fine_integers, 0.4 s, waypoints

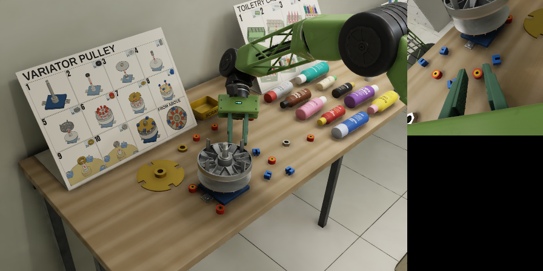R 965 -117 834, -48 69 -55, 82 57 0, 28. Base. Camera 486 640 1495, 50 -64 -58, -79 -62 0
96539,-11713,83389,-10156,-19554,-5530,2770,0,0,0

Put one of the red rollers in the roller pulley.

96030,-10828,81295,-10066,-19590,-5482,2770,-9,6,0
